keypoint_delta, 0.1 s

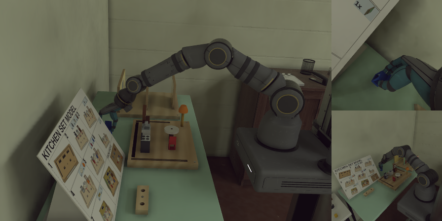R -189 569 1071, 0 100 0, -99 0 15, 22, tips 13 23 104, 18 57 105, 4 58 105. Base. Camera 621, 2 41 91, 100 -6 0

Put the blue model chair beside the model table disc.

R529445511486501502515501497t501510497i500493498m500498499 B500500500
